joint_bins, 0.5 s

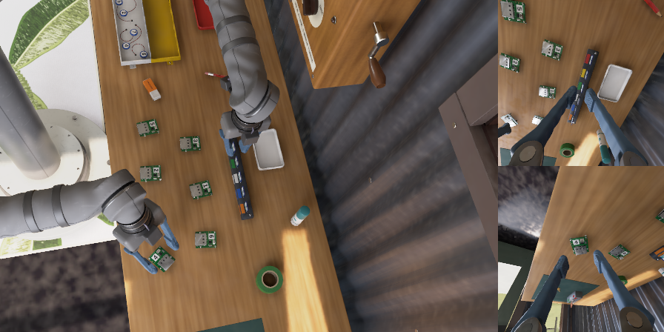R joints 57 13 -64 74 66 -98 82, 677 -51 57, 39 0 -92, 0 100 0, 54. L joints 75 33 -81 68 112 -105 35, 641 251 99, -2 0 -100, 54 84 -1, 18. Camera 842 -194 1165, -13 37 -92, 77 63 14

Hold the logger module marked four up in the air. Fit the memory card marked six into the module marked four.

127 128 127 128 126 129 128 110 121 119 131 110 119 136 102 37
